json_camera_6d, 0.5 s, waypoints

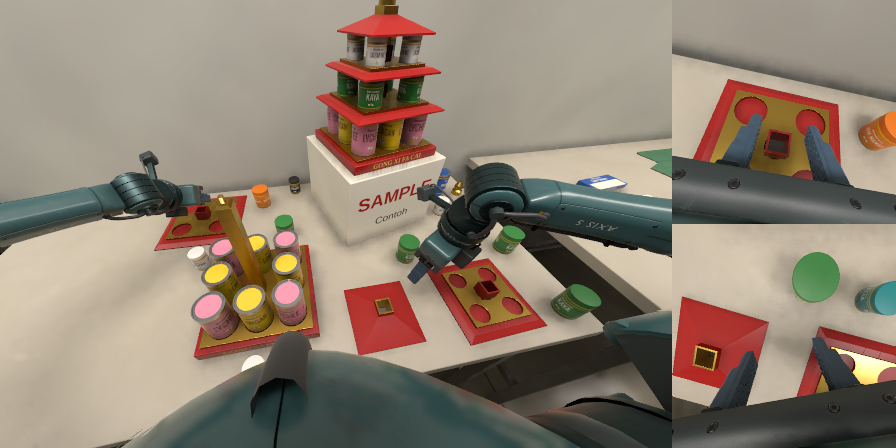R 181 87 456, -11 61 78, 77 -45 46, 63. L -385 -67 614, -12 -6 99, 99 -11 11, 49. Base. Head -10 44. Camera 1195, 0 -72 -69
{"right": {"position": [0.181, 0.087, 0.456], "rotation": [-0.632, -0.650, 0.422, 0.768, -0.449, 0.458], "gripper": 0.063}, "left": {"position": [-0.385, -0.067, 0.614], "rotation": [-0.103, -0.992, -0.073, 0.988, -0.111, 0.110], "gripper": 0.049}, "base": [0.000, 0.000, 0.000], "head": [-0.173, 0.767]}

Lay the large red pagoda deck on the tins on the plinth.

{"right": {"position": [0.181, 0.087, 0.456], "rotation": [-0.632, -0.650, 0.422, 0.768, -0.449, 0.458], "gripper": 0.063}, "left": {"position": [-0.385, -0.040, 0.639], "rotation": [-0.103, -0.992, -0.072, 0.988, -0.111, 0.110], "gripper": 0.049}, "base": [0.000, 0.000, 0.000], "head": [-0.172, 0.767]}
